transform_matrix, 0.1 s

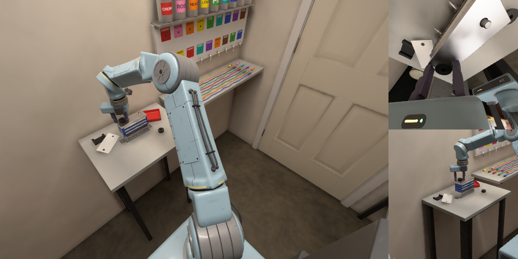R 642 -70 120, 0 0 -100, -62 -79 0, 39. Base. Camera -1 127 635, 52 -50 -69, -70 -72 0
matrix: 0.788 -0.616 -0.003 0.642 -0.616 -0.788 -0.001 -0.070 -0.002 0.002 -1.000 0.120; gripper: 0.039
base: 0.000 0.000 0.000

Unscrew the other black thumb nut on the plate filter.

matrix: 0.454 -0.891 -0.003 0.637 -0.891 -0.454 0.001 -0.064 -0.002 0.002 -1.000 0.120
